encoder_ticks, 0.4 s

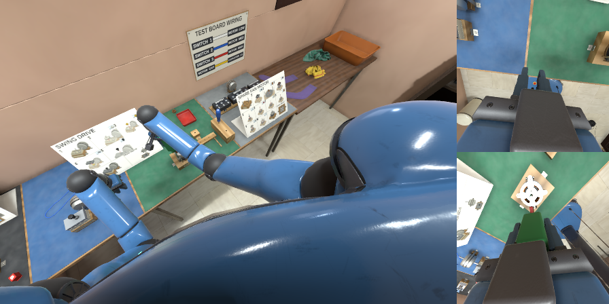R joints -33 41 69 -4 -107 58, 580 88 1092, 7 -4 -100, -45 -89 0, 46. L joints 21 5 116 2 -109 -8, 460 354 1049, 21 5 -98, 21 -98 0, 22. Torso joints 832. Base. Camera 89 -26 1740, 45 -19 -87, -39 -92 0
1676,2511,2828,2001,832,2708,46,2286,2102,3366,2068,813,1957,22,832,0,0,2048

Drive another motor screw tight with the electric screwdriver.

1677,2510,2817,2003,842,2709,36,2286,2104,3363,2068,813,1957,22,831,0,0,2048
